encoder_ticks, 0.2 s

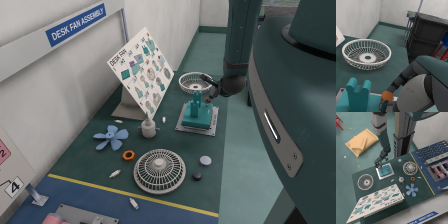R joints 81 86 100 -51 42, 172 -490 79, 44 -19 -88, -40 -92 0, 7, tips 15 32 124, 15 63 125, 6 45 63. Torso joints 939. Base. Camera 222 256 608, 13 -77 -63, -99 -14 -4
2970,3022,3184,1467,2526,7,15,32,124,15,63,125,6,45,63,939,0,0,2048

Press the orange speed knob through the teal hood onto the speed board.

2967,3022,3183,1469,2528,0,16,46,119,17,50,121,6,45,63,939,0,0,2048
